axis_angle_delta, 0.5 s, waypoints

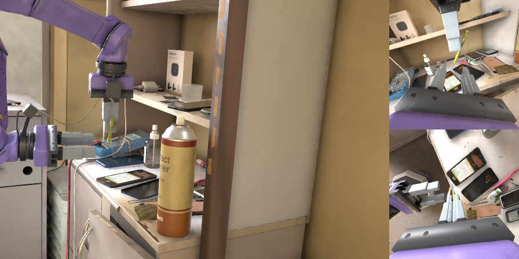R 560 -7 153, 3 8 -100, 98 -19 1, 4. L 519 16 104, 99 -17 -2, -16 -89 -43, 37. Camera 237 -937 350, 50 84 -19, 86 -50 7

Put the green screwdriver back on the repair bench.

right position: 3.4 2.1 -5.0; rotation: 0.93 -0.25 -0.25 25.8; gripper: 0.0
left position: -1.0 2.0 -0.2; rotation: -0.94 0.33 0.04 23.3; gripper: 4.7
